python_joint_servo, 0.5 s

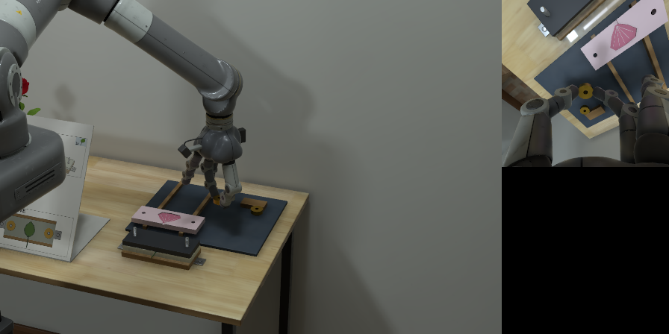R joints -26 76 -55 98 62 64 -143, 595 -134 855, 1 0 -100, 48 88 1, 24, tips 0 -24 175, 30 105 172, 0 23 177, -30 95 176. Torso joints 898. Camera -827 -979 1801, 78 42 -47, 48 -88 2
arm.servo_j([-0.460, 1.333, -0.965, 1.711, 1.084, 1.114, -2.491])
arm.gripper.move(0.024)
arm.move_thumb(0.000, -0.024, 0.175)
arm.move_index(0.030, 0.105, 0.172)
arm.move_middle(0.000, 0.023, 0.177)
arm.move_ring(-0.030, 0.095, 0.176)
torso.move(0.898)

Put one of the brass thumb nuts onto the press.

arm.servo_j([-0.483, 1.252, -0.926, 2.006, 1.237, 1.012, -2.750])
arm.gripper.move(0.009)
arm.move_thumb(0.000, -0.015, 0.173)
arm.move_index(0.030, 0.104, 0.173)
arm.move_middle(0.000, 0.009, 0.172)
